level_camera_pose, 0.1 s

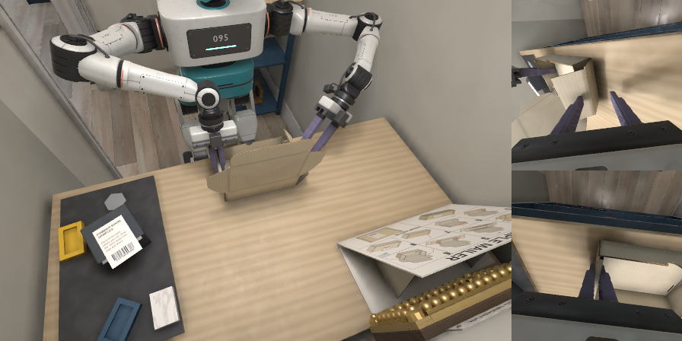R -74 722 455, 9 94 -33, 96 1 28, 9. L 207 682 529, -49 72 -50, 73 65 22, 65. Base. Camera 751, 5 84 54, 100 -6 0
R482680364509594467596501528009 L552670382451572450573565522065 B500500500

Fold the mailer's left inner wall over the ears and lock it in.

R482681364510594467596500528007 L544670380452572450574564522062
